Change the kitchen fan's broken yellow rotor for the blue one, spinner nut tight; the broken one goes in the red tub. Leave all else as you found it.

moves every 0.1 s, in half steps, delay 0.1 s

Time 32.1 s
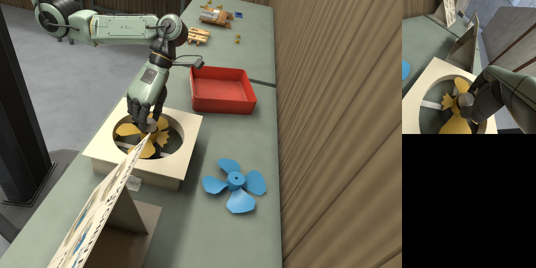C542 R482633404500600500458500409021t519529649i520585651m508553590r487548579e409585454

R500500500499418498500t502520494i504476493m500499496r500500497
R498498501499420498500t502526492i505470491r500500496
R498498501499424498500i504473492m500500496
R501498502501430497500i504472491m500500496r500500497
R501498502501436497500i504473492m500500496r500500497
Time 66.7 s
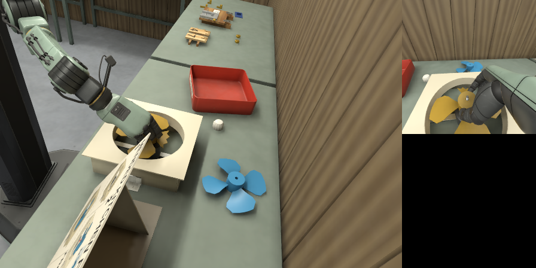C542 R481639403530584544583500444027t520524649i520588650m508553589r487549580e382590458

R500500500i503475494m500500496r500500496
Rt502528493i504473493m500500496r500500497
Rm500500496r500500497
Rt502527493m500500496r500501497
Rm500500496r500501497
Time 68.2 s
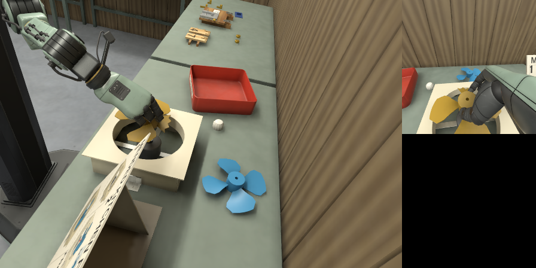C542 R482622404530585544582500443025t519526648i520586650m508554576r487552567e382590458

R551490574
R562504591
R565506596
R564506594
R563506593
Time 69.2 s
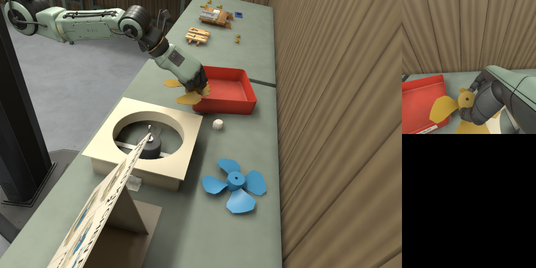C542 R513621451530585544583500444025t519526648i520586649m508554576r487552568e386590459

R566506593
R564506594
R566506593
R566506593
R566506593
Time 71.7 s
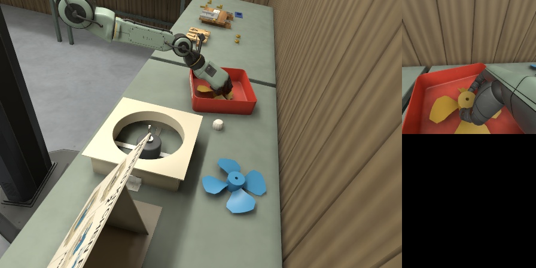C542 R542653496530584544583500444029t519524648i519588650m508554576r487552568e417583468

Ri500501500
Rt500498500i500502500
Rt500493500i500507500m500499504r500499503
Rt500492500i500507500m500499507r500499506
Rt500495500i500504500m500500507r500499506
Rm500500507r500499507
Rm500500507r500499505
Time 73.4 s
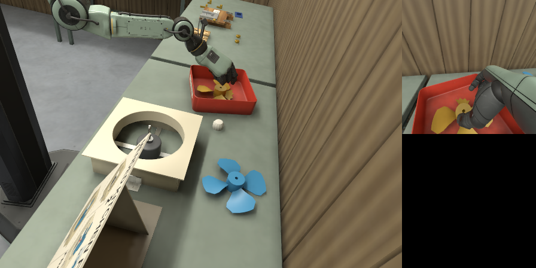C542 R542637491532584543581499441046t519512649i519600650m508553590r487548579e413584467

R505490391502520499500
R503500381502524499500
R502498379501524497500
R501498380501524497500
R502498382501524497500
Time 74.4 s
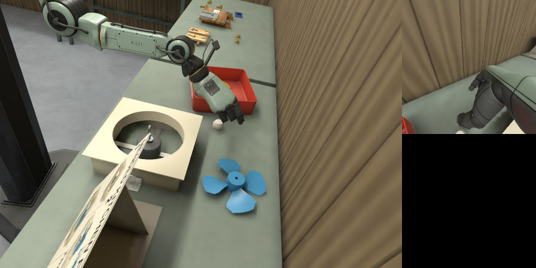C542 R546634427550582528549500413046t519512649i519600650m508553590r487548579e414584454

R504498382501524497500
R503496381501524497500
R502498382499524498500
R504500385500526500500
R504506392500524500500
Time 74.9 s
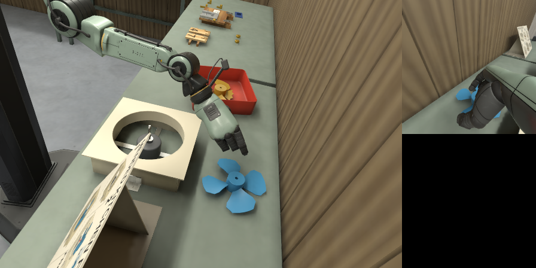C542 R547634394557581517528500404046t519512649i519600650m508553590r487548579e422580445

R502526422499516498500
R500544457499510498500
R501544483
R501530497
R499516503
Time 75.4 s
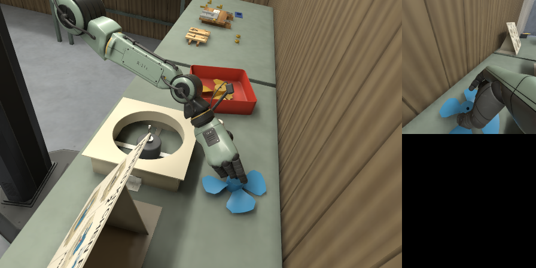C542 R548642378559580511518501402046t519512649i519600650m508553590r487548579e431573437

hold
R500500500
hold
R500502500
R500508500
R500516500
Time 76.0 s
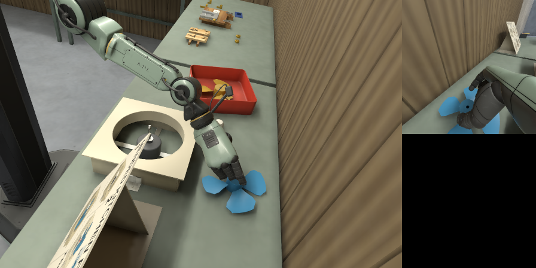C542 R548644379559580511518500402046t519512649i519600650m508553590r487548579e432573436

R502528499
R502536496t500503500i500498500
R502536499t500502500
R500532500t501509500i501491500m500500498r500500499
R500522500t500502500i500498500m499500500r500500501
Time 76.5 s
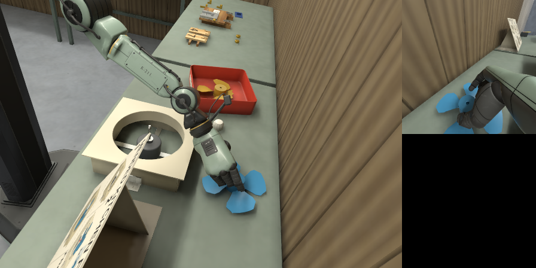C542 R548651378559580511518500402043t519514649i519599650m508553590r487548579e437569434

R500512500t500503500i500497500
R498506501t500504500i500496500m500500501r500500501
Rt500508500i500492500
Rt500511500i500489500
Rt500502500i500498500r500500499
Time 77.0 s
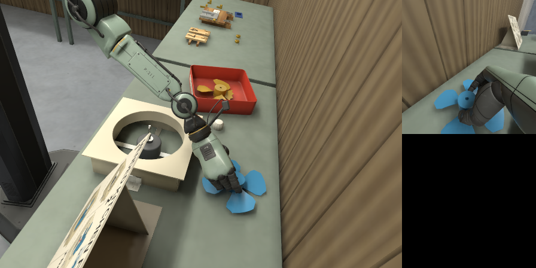C542 R548655378559580511518500402032t520521649i520591650m508553590r487548580e440566432

Rt501511498i502488498m500500497r500500497
Rt502521495i503478495m500499496r500500496
Rt502527494i503474494
Rm500500496r500500496
Rt502528493i504472493m500500496
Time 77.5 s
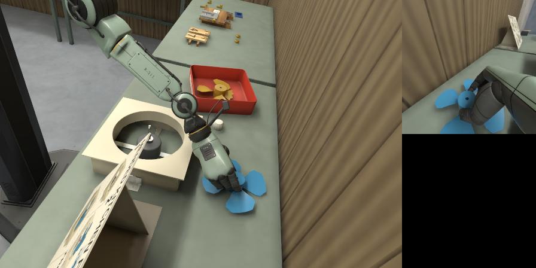C542 R548655378559580511518500402027t520524648i519588650m508552586r487548576e440566432

Rm500500496r500500497
Rm500500496r500501497
hold
R500496500m500500496r500501497
R502486499
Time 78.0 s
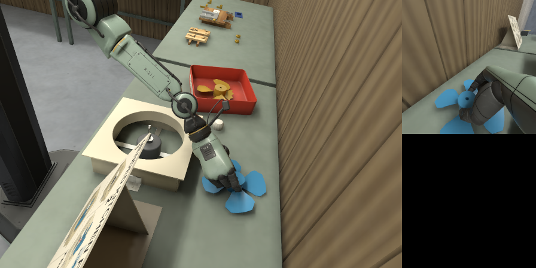C542 R548655378559580511518500402027t520524648i520588650m508552580r487549571e440566432

R502474499m500501497r500501497
R500458500
R498442501
R497434502m500501499r500502499
R492430503
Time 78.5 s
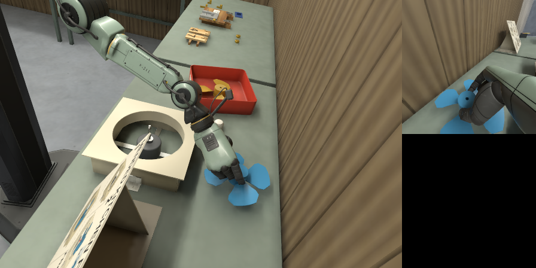C542 R548644378559580511518500402028t520524648i520588650m508553576r487550568e433571436

R483432507
R465440516500504500500
R446452523500508500500
R425468532500512500500
R410480537500514500500
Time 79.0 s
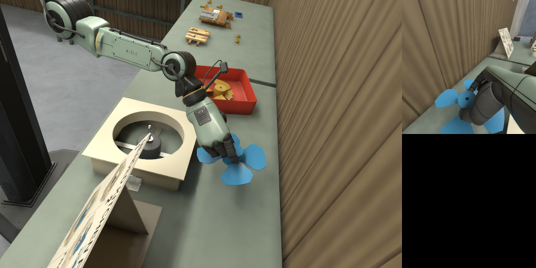C542 R538628382559580508513500401028t520524648i520588650m508554575r487552567e421580442

R399484542500514500500
R395484545500514500500
R391486545500516500500
R391486545500516500500
R393486544500514500500
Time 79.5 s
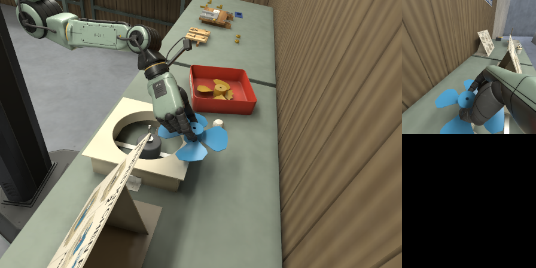C542 R509623393560580499499500400028t520524648i520588650m508554575r487552567e395589454

R393486544500514500500
R397488543501516502500
R408494539501514502500
R443510523500508500500
R477526508
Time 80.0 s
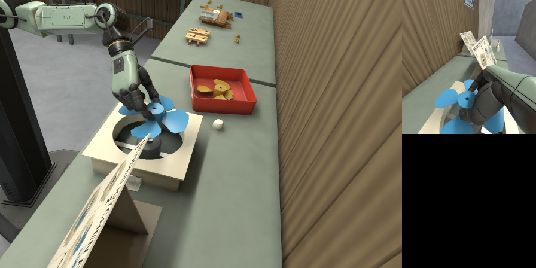C542 R482619404559580492486500401028t520524648i520588650m508554575r487552567e369589464

R497526502
R502516499
hold
hold
R498500501
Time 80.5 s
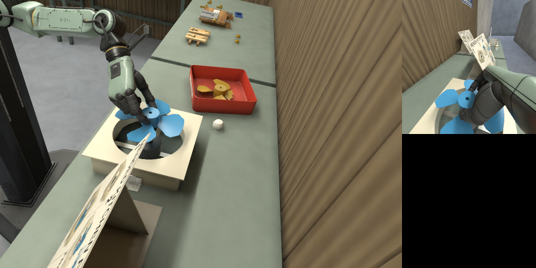C542 R481624404559580491485500401028t520524648i520588650m508554575r487552567e366589465

hold
hold
hold
R500500500
R499504498
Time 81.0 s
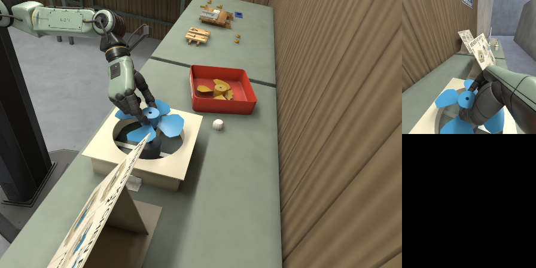C542 R481624404559580491485500401028t520524648i520588650m508554575r487552567e366589465

R499508498
R500510500
R500512500
R500510500
R500510500
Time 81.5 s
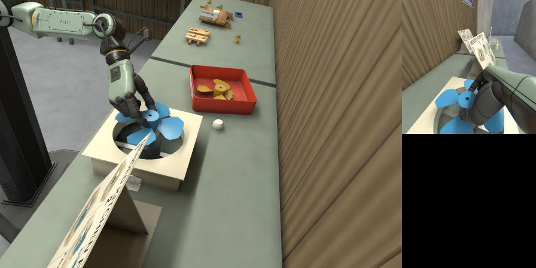C542 R481627404559580491485500401028t520524648i520588650m508554575r487552567e366589465

R500510500
R500510500
R500510500
R498510501
R498508501t500528493
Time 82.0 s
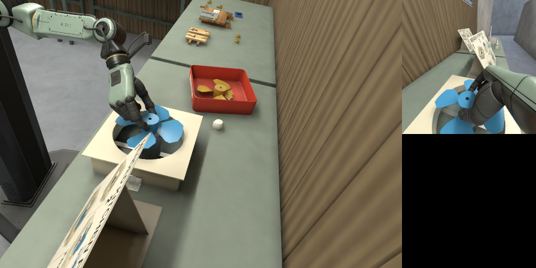C542 R481630404559580491485500401028t520524648i520588650m508554575r487552567e366589465

R500508500
R500510500
R500510500
R500510500
R500508500
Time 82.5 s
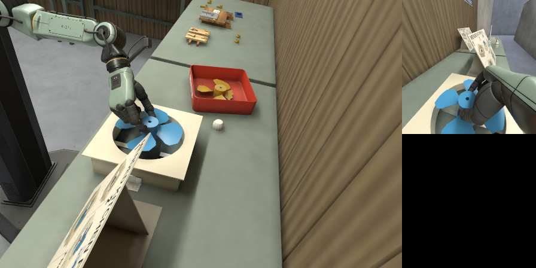C542 R481633404559580491485500401028t518524648i520588650m508554575r487552567e366589465

R500508500t503528493i504472493
R500510500
R500510500
R500510500
R500510500
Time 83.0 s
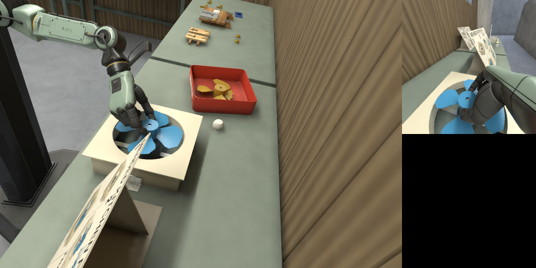C542 R481635404559580491485500401028t519524648i519588650m508554575r487552567e366589465

R498510501
R498510501
R500510500
R500508500
R500508500
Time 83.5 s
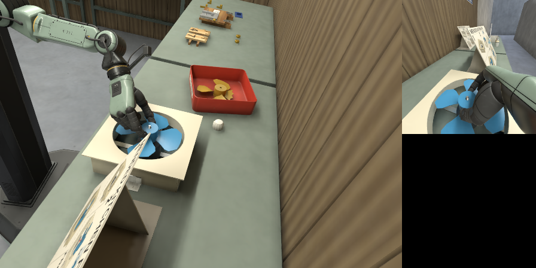C542 R481638404559580491485500401028t519524648i519588650m508554575r487552567e366589465

R500510500
R500508500
hold
hold
R502500499500500500500
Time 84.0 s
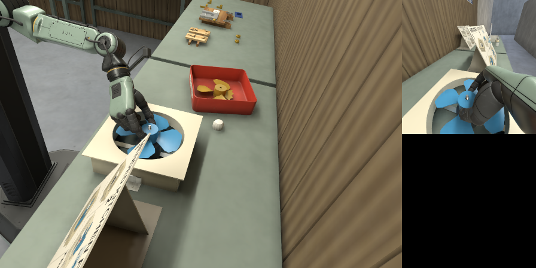C542 R481640404559580491486500401028t520524648i520588650m508554575r487552567e366589465

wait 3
Rt501524495i503476495
Rt500510499i501490499
Rt500499500i501500500
Ri500501500
hold
Rt500500499i500501500
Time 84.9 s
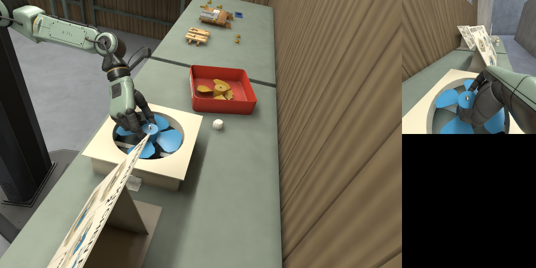C542 R481639404559580491486500401031t519522649i519590650m508554575r487552567e366589465

Rt500498500i500502500
Rt500494500i500505500m500499503r500499502
Ri500506500m500498508r500497507
Rt500497500i500504500m500498509r500497508
Ri500501500m500499508r500498508
R500494500t500497500i500503500m500500506r500499505
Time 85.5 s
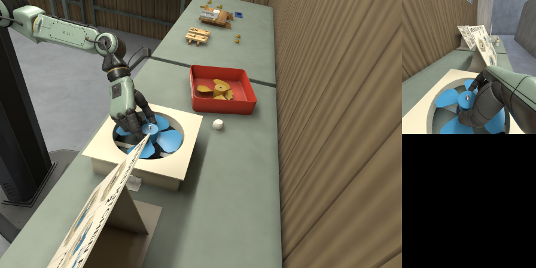C542 R481640404559580491486500401039t519517648i519596650m508552583r487549573e366589465

R498484501t500495500i500505500m500501504r500500504
R498466501i500504500m500501503r500500502
R500450500
R500454500
R500468500
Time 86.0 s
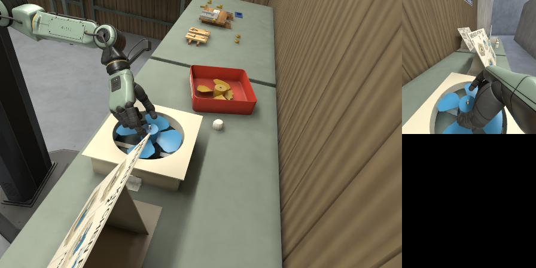C542 R481632404559580491485500401046t519512648i519600650m508553589r487549579e366589465

R500482500
hold
hold
hold
Rt500498501i501503501m500500503
Rt500491501i504510501m499502520
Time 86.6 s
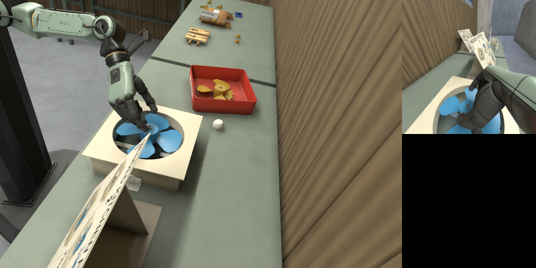C542 R481628404559580491486500401046t519512648i519600650m508553590r487549579e366589465

Rt500483500i506517500m498525547
Rt500480499i509520499m499552553
Rt500484498i507514499m501563538
Ri505507498m502549513
Rm502526501
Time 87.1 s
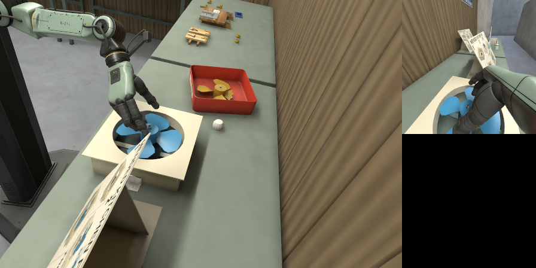C542 R481628404559580491486500401103t519490648i529624650m507599648r487549579e366589465

hold
Rm500504500
hold
hold
R510500505499492503500t500505501i501503499m500499500
R523500514497484507500t500509501i501499499m500495500
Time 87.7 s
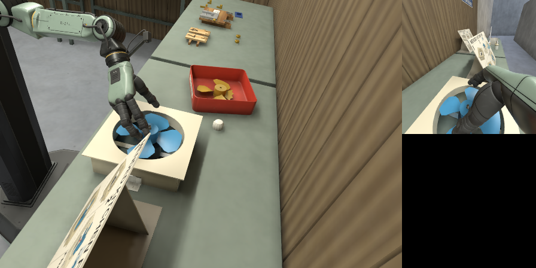C542 R481628404559580491486500401115t519487648i530620651m508626650r487549579e366589465

R542500525492474513500t500511501i500496499m500492500
R558502534489462517500t500511500i500494499m500490500
R567502540488456518500t500510500i500495498m500489500
R571502542488454518500t500511500i500494499m500489500
R571502542489454519500t500511500i500492500m500489500
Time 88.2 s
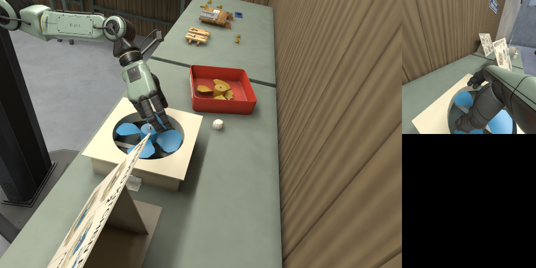C542 R493629412550587500515492401092t520503649i530612650m508615650r487549579e373589462

R570502545489452519500t500511500i500490500m500489500
R572502544489452519500t500504500i500490500m500489500
R572502544489452519500t500502500i500491500m500495500
R573500546489452519500t500502500i500496500m500495500
R572502544488452518500t500501500i500499500m500499500
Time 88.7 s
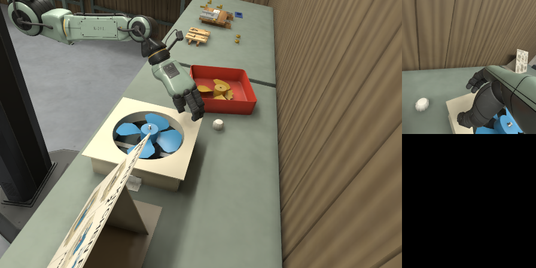C542 R512630425530595507558488419065t520514649i530599650m508598650r487549579e389589459

R572502544489454517500t500510499i500496500m500494499r500500498
R571502547490454518500t500501500i500498500m500499500r500500501
R570504545489452519500t500505500i500496500m500496500r499500500
R566510543488454518500t500496500i500501499m500502500r500500501
R556522538491462515500i500501500
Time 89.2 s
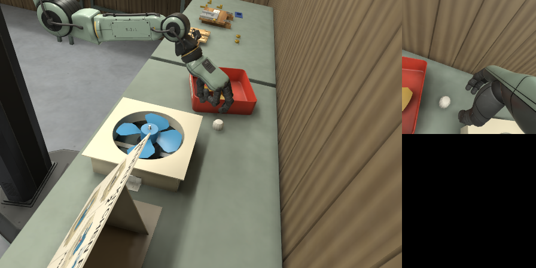C542 R530631438509599505589494454056t519519649i530595650m508594650r487548579e411585456

R543534529493470512500t500497500
R525550517496484505500
R510562505
R501552502502500499500
R497534499
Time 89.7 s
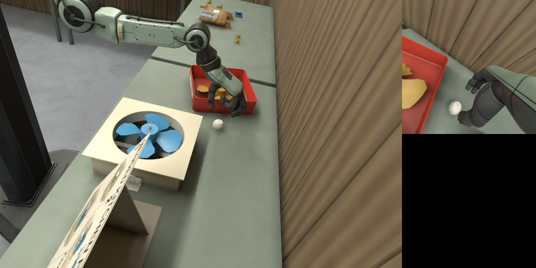C542 R540643444499600499597500476060t519517649i530596650m508596649r487549579e424580456

R499516498
hold
hold
hold
R498510501t500504500i500496500m500497500
